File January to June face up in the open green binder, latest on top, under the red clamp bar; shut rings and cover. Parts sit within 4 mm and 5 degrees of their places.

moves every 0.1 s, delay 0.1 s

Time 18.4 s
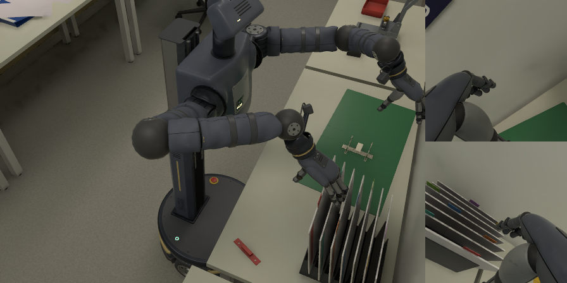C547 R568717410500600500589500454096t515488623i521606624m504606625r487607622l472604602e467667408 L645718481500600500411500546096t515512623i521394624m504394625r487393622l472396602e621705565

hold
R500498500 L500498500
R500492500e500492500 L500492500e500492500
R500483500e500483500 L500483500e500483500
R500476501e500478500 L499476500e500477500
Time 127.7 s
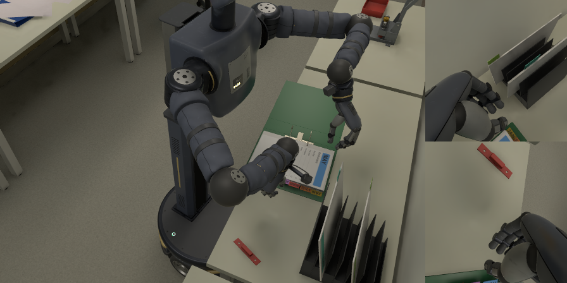C547 R554783457536585539424551458017t515531625i521563625m504563625r488563622l472565609e507699397 L595734465468594484423485562013t515467625i521439626m504439625r488439622l473437609e627693561

R477481470500527510500 L487488443496492496500e486492440
R478482471500527510500 L490497446496491497500e483497446
R479483472500527510500 L494504459497492498500
R480482472500527510500 L498506474497494498500
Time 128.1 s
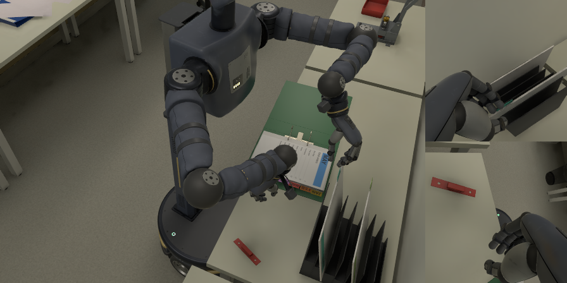C547 R544775444536590524408538493017t515531625i521563625m504563625r488563622l472565609e492694393 L589729441476594477416492553013t515467625i521439626m504439625r488439622l473437609e621689535

R481482474500527510500 L500504489
R481483475500527510500e472489499 L500502498
R482485476500526510500
R483486478500524509500
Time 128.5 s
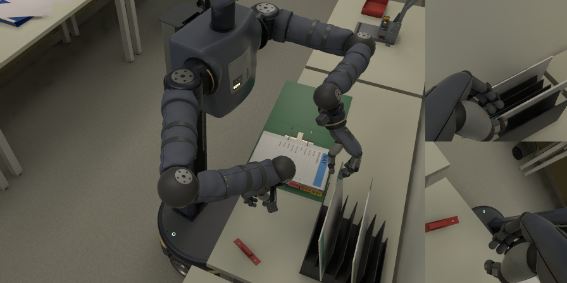C547 R535768432529595511408525531017t515531625i521563625m504563625r488563622l472565609e478690392 L589730433479594473413495549013t515467625i521439626m504439625r488439622l473437609e618690529

R488490484500518506500
R492494489499512504500
hold
R499499499
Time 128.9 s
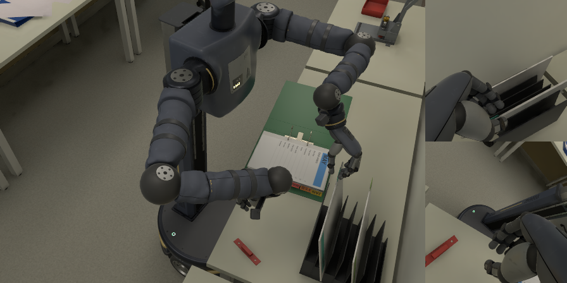C547 R529763424522597504419516556017t515531625i521563625m504563625r488563622l472565609e470688392 L589730433479594473413495549013t515467625i521439626m504439625r488439622l473437609e619690529

hold
R500500500500500500500
L500500500
L501505499
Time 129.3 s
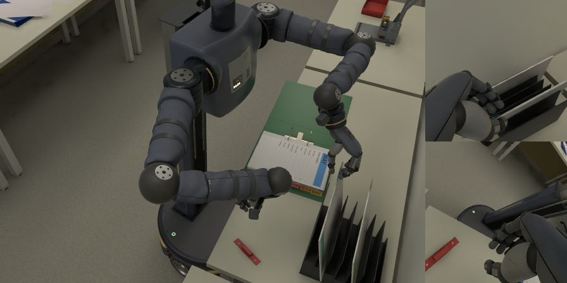C547 R529763424521598503419516557017t515531625i521563625m504563625r488563622l472565609e469688392 L589730434479594473413495549013t515467625i521439626m504439625r488439622l473437609e619690529

L502511499
L503519499
L503525498
L502525498
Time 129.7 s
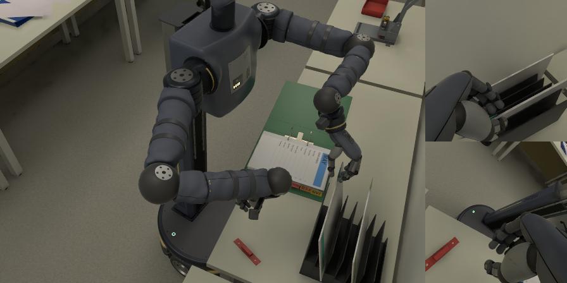C547 R529763424522598503419516557017t515531625i521563625m504563625r488563622l472565609e469688392 L589733433479594473413495549013t515467625i521439626m504439625r488439622l473437609e618693529

L501520498t500495500i500505500m500504500r500505500l500504500
L501514500500499500500t500494500i500506500m500505500l500505500
L500509500t500494500i500504500m500503500r500506500l500505500
Lt500495500i500500499m500499500r500500499l500505500e500498499
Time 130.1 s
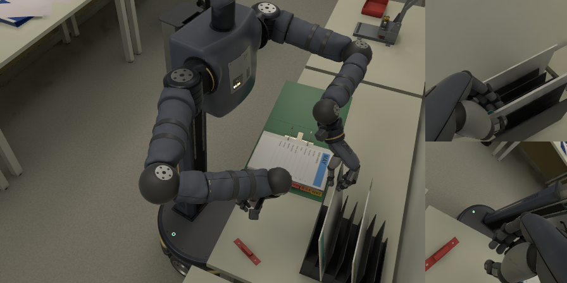C547 R529763424521598504419516557017t515531625i521563625m504563625r488563622l472565609e469688392 L591743432479594473413495549007t515463625i521442626m504441626r488442622l473440609e618698529

Lt500496500i500501499m500501500r500501499l500506500
Lt501490496i499509497m500504498r500503499
L498500501t503478489i499517494m501509496r500503499
L498500501t505467480i498523490m501512494r501505498l501503499
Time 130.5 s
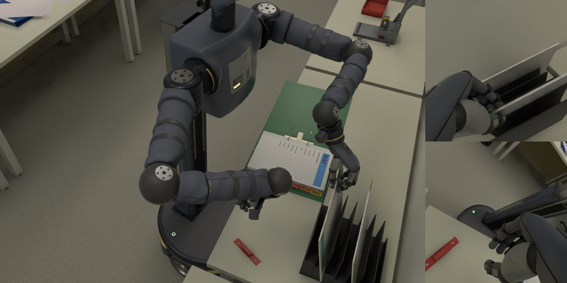C547 R529763424521598504419516557017t515531625i521563625m504563625r488563622l472565609e469689392 L591745432479594473413495548002t515458625i521442626m504441626r487442622l472446610e618697529

L497495502500502499500m501511495r501505498
L497488502499504497500i497521491m500510496
L497475502497506495500t503468482
L497463502496506493500i495521490r500503499
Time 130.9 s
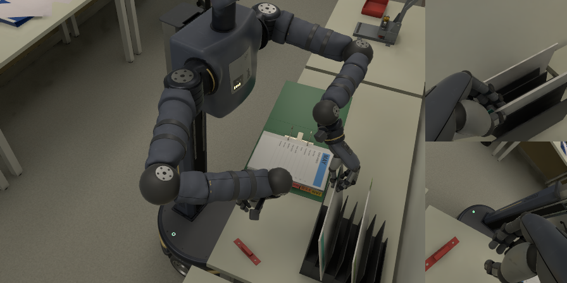C547 R529763424521598504419516557017t515531625i521563625m504563625r488563622l472565609e469689392 L591743432481594473414497551000t517458624i525444626m504444625r488445621l473448609e618696529

L498452502496506492500
L499444501496505492500e501468502
L499438501497503494500e499463501
L499436501497501496500i500523489m501506497r500502500e496464499
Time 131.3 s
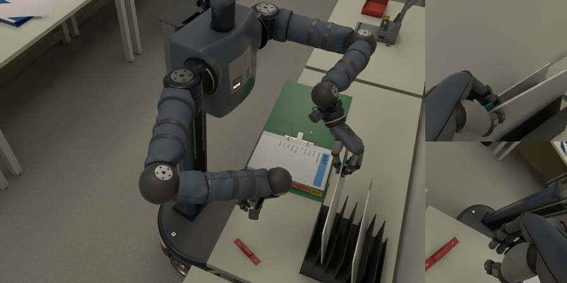C547 R529763424521598504419516557017t515531625i521563625m504563625r488563622l472565609e469688392 L591725433489594469419510557000t516457623i519443626m504445624r488447620l473449609e619686530

L499436501498500497500e495465500
L500436501e493466499
L501441503500501499500t502470483r500503499e494470502
L503450508501503499500e496475506
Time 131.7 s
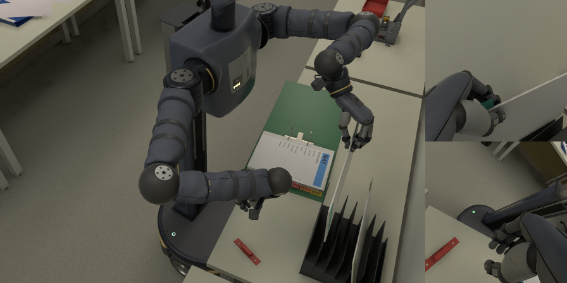C547 R529763424521598504419516557017t515531625i521563625m504563625r488563622l472565609e469688392 L591697433494594467420515558000t517456623i521443626m504445624r488447621l473449609e617671530

L509468516504507498500
L515486526507512498500
L520507536510517498500r501504498
L522522543511520497500
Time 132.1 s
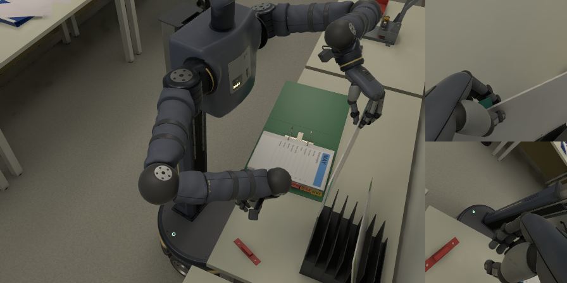C547 R529763424522598504419516557017t515531625i521563625m504563625r488563622l472565609e469688392 L594683439493596473426513566000t517456623i521443626m504445624r487447621l473448609e618665536

L523529546511521495500t501471484i499524489
R501499501 L522530547510522493500e513521549
R503497505500501501500 L519530546507523491500e509520552
R507494511500503502500 L517531546505523489500
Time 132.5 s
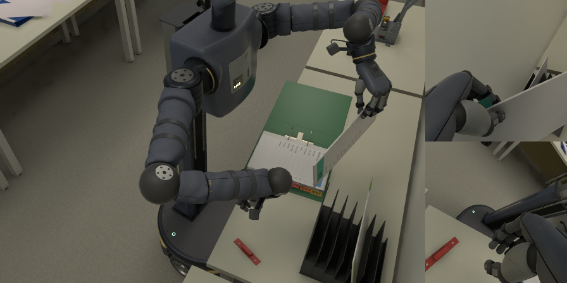C547 R529763424521598504419516557017t515531625i521563625m504563625r488563622l472565609e470688392 L604694459495599491451506587000t516456623i519443626m504445624r488448620l473448609e625673555

R514489519500505504500 L514532546502522490500i501525488
R521485528500507505500 L511535546499520494500t500472485
R528480536500510507500e544490501 L507539545496517501500
R532477542500512508500 L502543544495514509500
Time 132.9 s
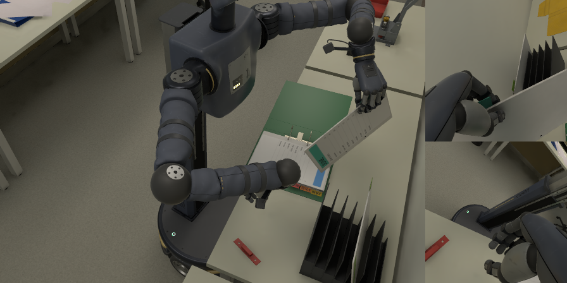C547 R533760430517598503422512561017t515531625i521563625m504563625r488563622l472565609e478688392 L610707476506600494478507597000t516456623i519442626m504445624r488448620l473449609e626684580

R534476544501513509500 L497544541494511517500
R534476544501513509500 L494543537493509521500
R534476543501513509500 L493538531493506521500
R534477544500513509500 L494531524493504519500t500472485i500525488m500505498
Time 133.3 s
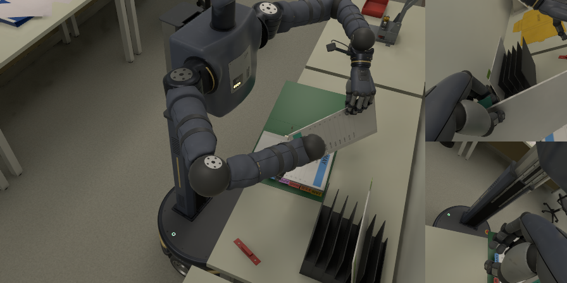C547 R547750447505600501433503574017t515531625i521563625m504563625r488563622l472565609e500683395 L609725494488598486496514599000t516456623i519443626m504445624r488448620l473449609e617695606

R534477544500513509500e546489521 L495521516495502514500
R535477543501513508500e543487524 L497513510497501509500
R534477543501512508500e542491527
R533478544501512508500 L499501501
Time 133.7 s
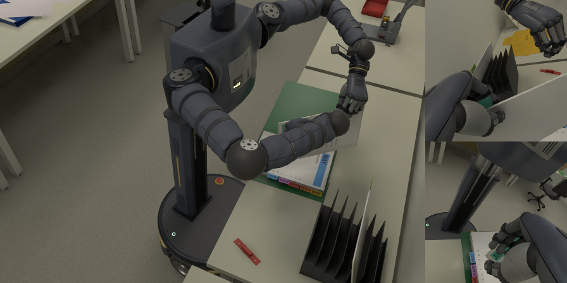C547 R563739469490599502451494587017t515531625i521563625m504563625r488563622l472565609e521679404 L606737503463590479496522598000t516456623i521443626m504445625r488448621l473448609e611699615

R533478545501512508500 L498499499500500501500
R532480544501512507500 Lt499472485r501505498
R528482540501510506500
R523486533501508505500 L500499501
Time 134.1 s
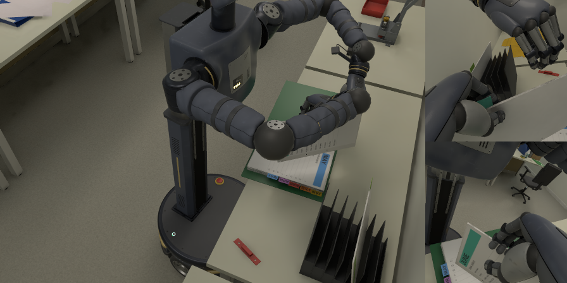C547 R577729488478597506468487594017t515531625i521563625m504563625r488563622l472565609e537676417 L606738503462590478496522598000t516456623i521443626m504445625r488448621l473448609e611699615

R516490523501506503500
R509494513500503501500
R504497505500502500500
Lt498473485
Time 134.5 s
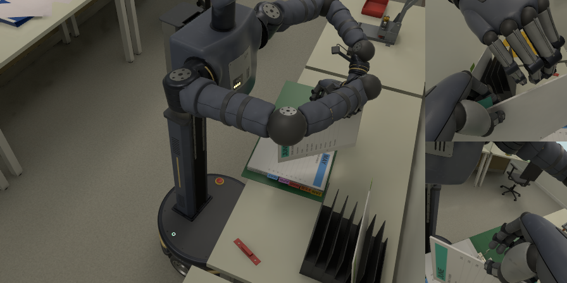C547 R585725499473596508477485596017t515531625i521563625m504563625r488563622l472565609e544675425 L606738504462590478496522598000t516456623i521443626m504445625r488448621l473448609e610699615

R499500500500500500500
R499500500
hold
R500501500
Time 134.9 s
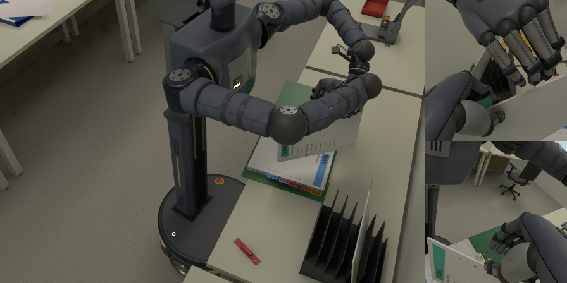C547 R585724499473596508477485596017t515531625i521563625m504563625r488563622l472565609e545675425 L606738504462590478496522598000t516456623i521443626m504445625r488448621l473448609e610699615

R499506500501500498500
R499512499502500497500
R498519498502500496500 Lt498474486i498525487m500504498r500505497
R499524498502501495500
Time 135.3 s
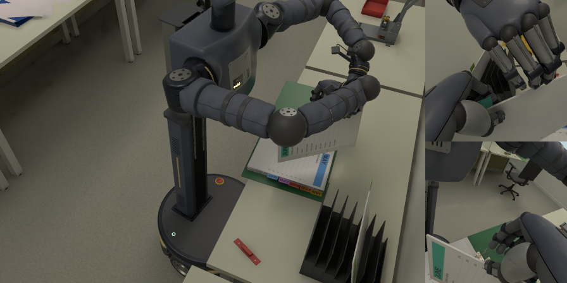C547 R585727499475596510477485596017t515531625i521563625m504563625r488563622l472565609e544677424 L606738504462590478496522598000t516456623i521443626m504445625r488448621l473448609e610699615

R500524499
R501521499t500505500i500496500m500496500r500495500l500496500
R501515500500500499500t500506500i500495500m500495500l500495500
R500510500t500506500i500495500m500495500r500494500
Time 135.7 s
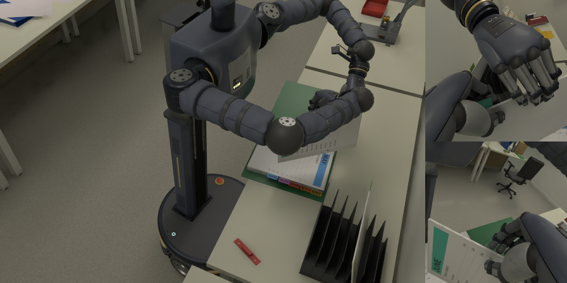C547 R585737498480597511477484596015t515532625i521562625m504562625r488563622l472564609e543682422 L606738504462590478496522598000t516457623i521444626m504445624r488448620l473448609e610699615

R500505500t500506500i500495500m500495500r500494500l500495500
Rt500505500i500498500m500495500r500495500l500495500 Lt497473486m501503499
Rt500506500i500500499m500495500r500494500l500495500
Rt500503499i500498499m500499499r500495500l500494500
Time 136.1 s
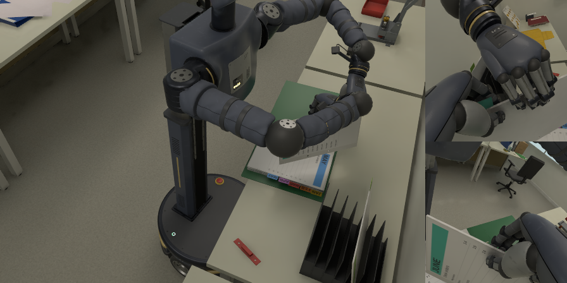C547 R585739498480597511477484596003t515538625i521557626m504556626r488556622l472559609e544683422 L606738504462590478496522598000t516457623i521443626m504445624r488448620l473449609e610699615

Rt502516494i499490497m500496498r500497499
Rt504529485i499484494m501492495r501494497l501499500
Rt505538478i499480491m501490494r501493496l502498499
Rt505536479l502497499
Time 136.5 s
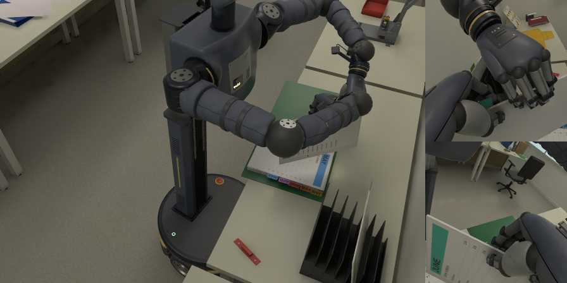C547 R585739499480597511477484596000t515541625i521556625m504555625r487553623l472554609e544683423 L606738504462590478496522598000t516457623i521443626m504445625r488448620l473449609e611699615

Rt505535481m500490495l501498499
Rt505534481i502479491 L499500500t497479490i498521491m500503499r501504498
Rl501498499 L499500500499501500500t499492497i499508497m500501500r500502499
L499499501t500501500i499499500m500499500r500499500l500499500
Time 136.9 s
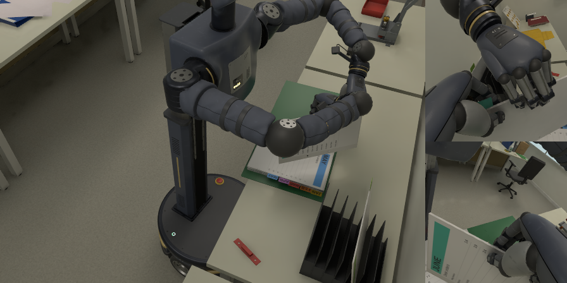C547 R585739499480597511476484596000t515543624i518556625m503555625r487553622l472554609e544683423 L606738503462590478496522597000t515457623i522443626m504445625r488448620l473448609e611699615

L500496501t500501500i497498500m500498500r500498500l500498500
L502491501t500503500i499498500m500497500r500497500l500496500
Rt503534481i498480490r501494497l499499500 L504484502501499500500t500504500i500497500m500496500r500496500l500495500
L507477505t500510501i500494499m500492500r500494500l500488500
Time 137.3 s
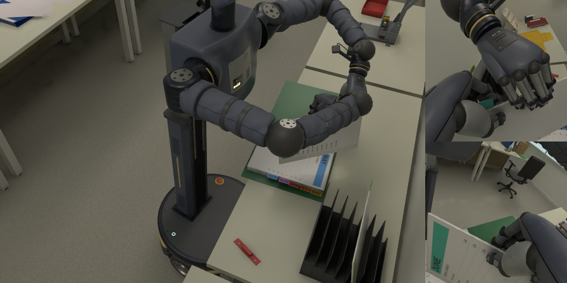C547 R585740499480597511476484596000t516542624i521556626m503554625r487553622l473553609e544683423 L606736503461590478497523597003t516459623i521440627m504442625r488445620l473446609e611699615

L510475510501498500500t500510501i500494498r500492500
L512477516502496500500i500497499m500496500r500492501l500492500
Rt499535481i495481491l501498499 L513484524503494501500r500495501l499496500
L513492530504493501500i500501500m500502500
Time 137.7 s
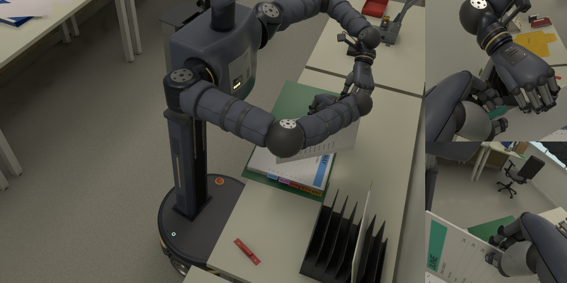C547 R585740498480597511477484596000t518542624i525555625m503554625r488553622l472554609e544683423 L610726507462590478493521598021t515469624i521434625m504434626r487436621l473435609e609695618

R498498500499498500500 L510503532506491501500t500501500
R496496498497495500500t500533481i500477489r500498499 L506512533506490502500i500501500m500501500r500501500
R493493496495490499500 L501523534506490502500
R490491495492485498500r500501500 L496532534507489502500
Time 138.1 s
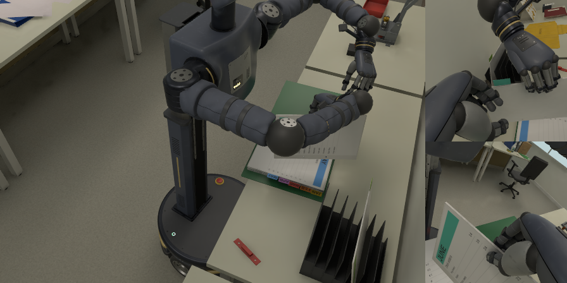C547 R585739498480598509474486595000t517544624i518557626m503553624r488549620l473552608e544683423 L615727521463591480480513597021t515470624i521435625m504436626r487434621l472433609e600690628

R488490495489480496500 L493539534508488502500
R487490494488476494500 L492542534508488502500e474487518
R488492494488475493500t498533481r500497499 L491543535507488501500e475488514
R490494493489475493500 L491543534507487501500
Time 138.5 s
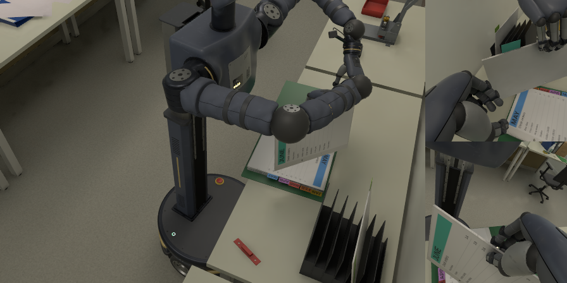C547 R580736495485598490448501585000t517543624i522556626m503554625r488552621l473552608e547675429 L613743536463592484464502593020t515471624i521435625m504436626r487435621l472433609e589684636

R493495492490475492500 L491543532508488502500
R495496491491474491500e502488509 L492542528507489502500
R498496490493474490500e501496504 L493540519506489501500
R500497489494474490500e499497500 L494538510506490501500
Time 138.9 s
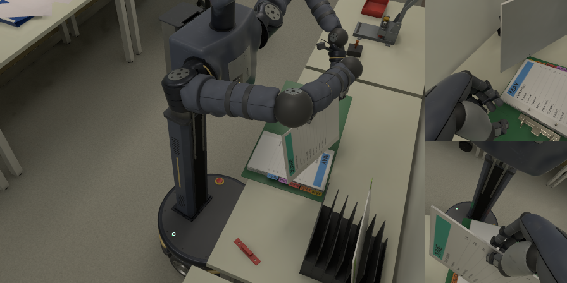C547 R578734491504596473422520559000t517542624i522556625m503554625r487552621l473552608e549668434 L609761549464592487448492585020t515471624i521435625m504436626r487435621l472433609e582679639

R502497488496474490500e497493499 L494536499506492501500
R504498488497474490500 L495534492505493501500
R505499488499474490500t497534481i497479490r501495498 L496530490504493500500
R505500488500474489500 L497526491503494500500
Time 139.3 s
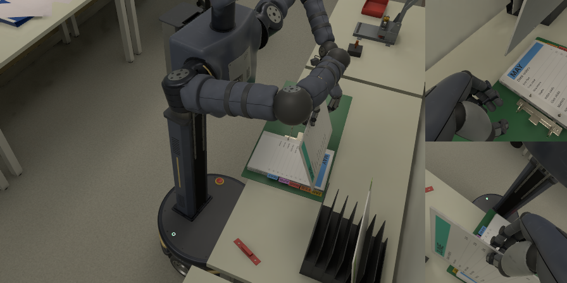C547 R580732486530592473410536523000t517542624i522555625m503554625r487552621l473552608e547666433 L607777551463592489438484576020t515471624i521435625m504436626r487435621l472433609e588683636

R505502488502474488500 L497519493502496500500
R506503488503474488500 L498511495502498500500
R505506489505475488500 L499505498
R504509490507475488500
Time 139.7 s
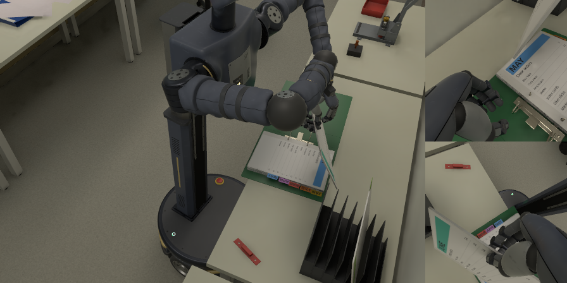C547 R583733482552585491415551489000t516541624i522555625m503554625r487552621l473552608e542665426 L606786548464593490433481572020t515471624i521435625m504436626r487435621l472433609e593689633

R503513492508476487500 L500500500500499500500
R502517493510477486500
R499521495512479485500
R497525497513480484500
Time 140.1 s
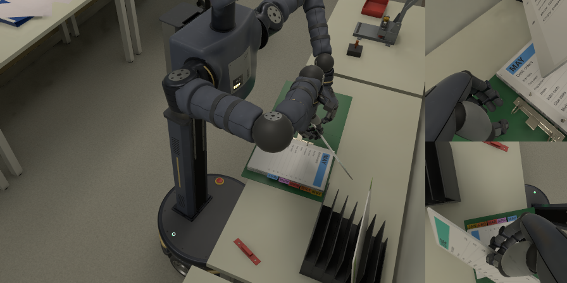C547 R585738479565573521434568468000t516541624i522554625m503554625r487552621l473552608e533672413 L606786547464593490432481571020t515471624i521435625m504436626r487435621l472433609e593690633

R494531501513481484500
R492536504514482483500e463541475 Le500499500
R489541507515484482500
R487545509516485481500
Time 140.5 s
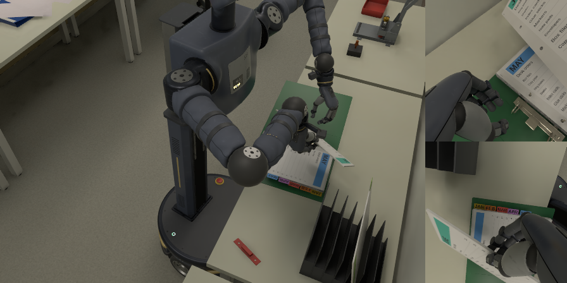C547 R584751481570549553463587468000t516541625i522554625m503553625r487552621l473552608e518688401 L606786547464593490432481571020t515471624i521435625m504436626r487435621l472433609e593690633

R485549512515486481500t497536480
R485551512513488482500
R487548512510491486500
R490541509508494490500
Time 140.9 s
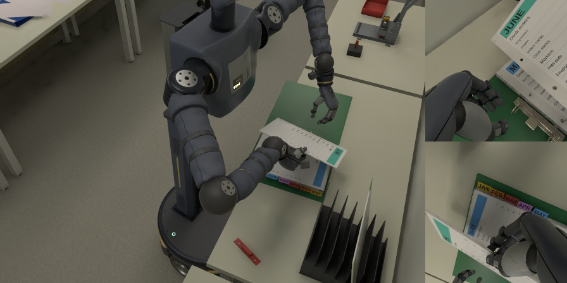C547 R578769486565517574494598483000t516540625i522554625m503553625r487552621l473552608e501711398 L606786547464593490432481571020t515471624i521435625m504436626r487435621l472433609e593690633

R495528505505496495500
R498516502
R500507501
hold
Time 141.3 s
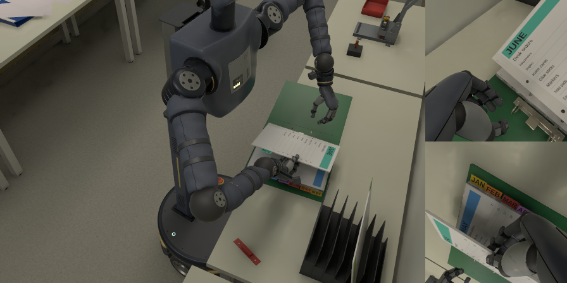C547 R575782489561505579504599490000t515540625i522553625m503553625r487552621l473552608e497721401 L606786547464593490432481571020t515471624i521435625m504436626r487435621l472433609e593690633

hold
hold
R500501501502499499500e496505501
R500504501503498498500
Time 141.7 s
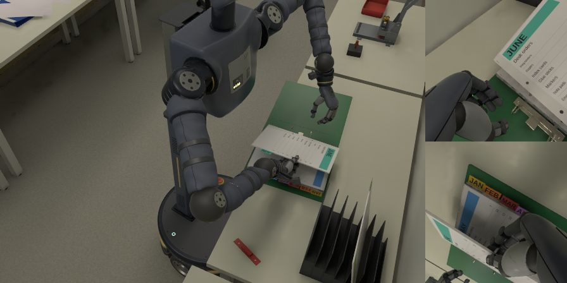C547 R575782489561506579504599490000t515540625i522553625m503554625r487552621l473552608e497722401 L606786547464593490432481571020t515471624i521435625m504436626r487435621l472433609e594690633

R499508501503496498500
R499510502503495498500
R500510502503497498500
R500510501502498499500
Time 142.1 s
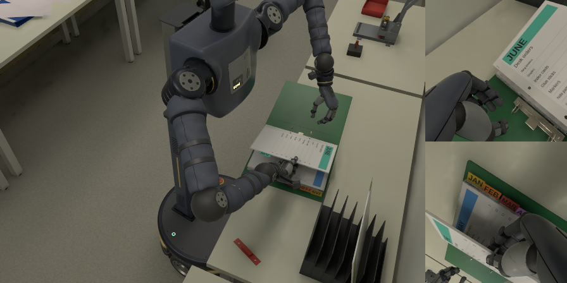C547 R575785490557501582507600493000t515540625i522553625m503553625r487552621l473552608e498722401 L606786547464593490432481571020t515471624i521435625m504436626r487435621l472433609e593690633

R499510500
R499509500t496536480m502491496
R499507500
R500504500
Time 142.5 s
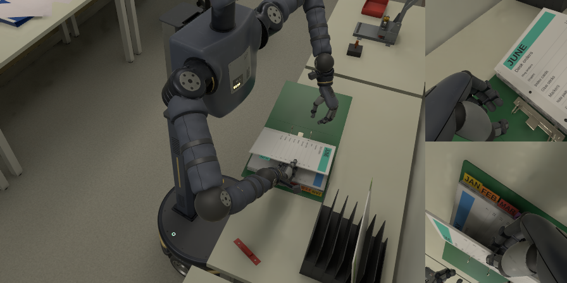C547 R575790490556500583508600495000t515540625i522553625m503554625r487552621l473552608e500724402 L606786547464593490432481571020t515471624i521435625m504436626r487435621l472433609e593690633

Ri497480490m500492496
hold
hold
hold
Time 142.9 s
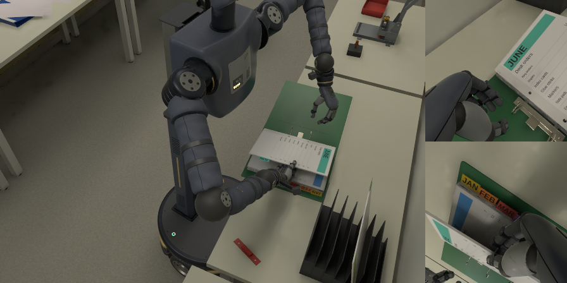C547 R575791490556500583508600495000t514540625i521553625m504554625r487552622l473552608e500724403 L606786547464593490432481571020t515471624i521435625m504436626r487435621l472433609e593690633

R499499500
R498500500
R498500500501500500500
hold
R499500499
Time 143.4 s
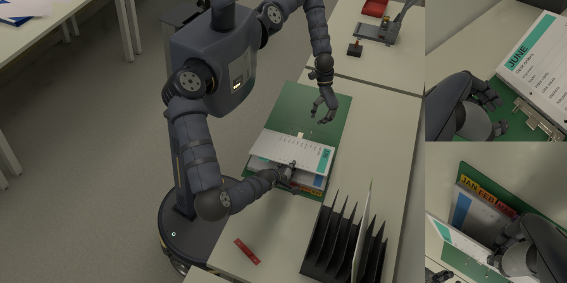C547 R574791490556500583508600495000t514540625i521553625m503554625r487552622l473552608e499724403 L606786547464593490432481571020t515471624i521435625m504436626r487435621l472433609e593690633

R500501499
hold
hold
hold
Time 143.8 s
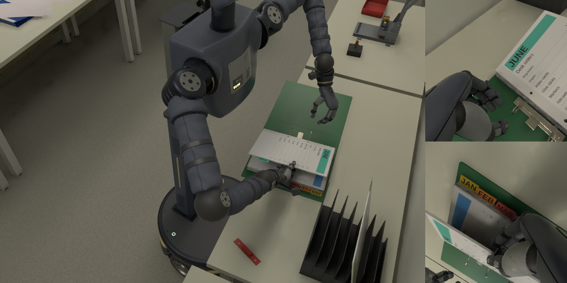C547 R574791490556500583508600495000t514540625i521553625m503554625r487552622l473552608e499724403 L606786547464593490432481571020t515471624i521435625m504436626r487435621l472433609e593690633

R501500500
hold
R501499500
R501499499
hold
